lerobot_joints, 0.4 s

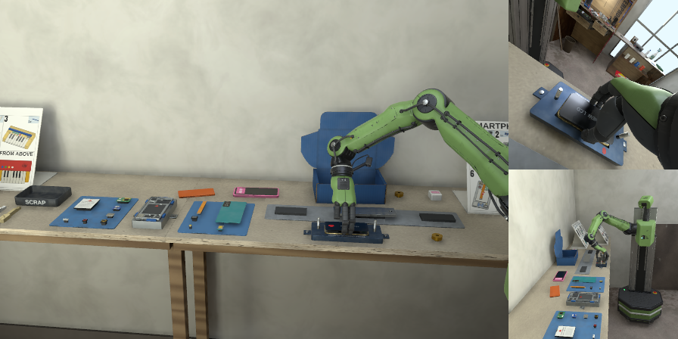R joints -47 135 75 73 54, 472 -377 33, -1 0 -100, -12 99 0, 54, tips 15 13 124, 24 81 126, 6 81 125, -10 42 58. Torso joints 507. Base. Camera 446 979 675, 20 -92 -34, -98 -21 0
{"j1.pos": -46.8, "j2.pos": 135.2, "j3.pos": 75.4, "j4.pos": 72.8, "j5.pos": 53.7, "grip.pos": 56, "thumb_x.pos": 15.1, "thumb_y.pos": 12.7, "thumb_z.pos": 124.3, "index_x.pos": 24.1, "index_y.pos": 81.2, "index_z.pos": 125.6, "middle_x.pos": 6.4, "middle_y.pos": 81.4, "middle_z.pos": 124.8, "ring_x.pos": -10.1, "ring_y.pos": 42.1, "ring_z.pos": 58.4, "t1.pos": 507.3, "forward.pos": 0.0, "left.pos": 0.0, "turn_left.pos": 0.0}

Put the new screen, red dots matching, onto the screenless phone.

{"j1.pos": -46.8, "j2.pos": 135.0, "j3.pos": 75.5, "j4.pos": 72.3, "j5.pos": 53.3, "grip.pos": 40, "thumb_x.pos": 15.2, "thumb_y.pos": 18.9, "thumb_z.pos": 124.0, "index_x.pos": 23.9, "index_y.pos": 78.5, "index_z.pos": 125.5, "middle_x.pos": 6.3, "middle_y.pos": 79.2, "middle_z.pos": 125.0, "ring_x.pos": -10.1, "ring_y.pos": 41.7, "ring_z.pos": 58.8, "t1.pos": 507.3, "forward.pos": 0.0, "left.pos": 0.0, "turn_left.pos": 0.0}
